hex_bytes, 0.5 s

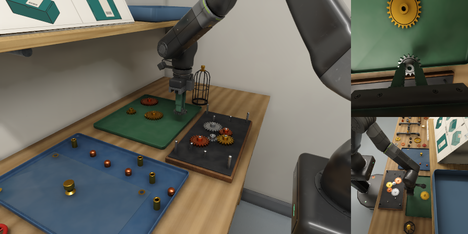R 31 355 784, 0 100 0, 45 0 90, 18. Camera 428, 2 45 89, 100 -4 0

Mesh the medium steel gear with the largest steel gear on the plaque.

31BA076FC8058088DEFF2
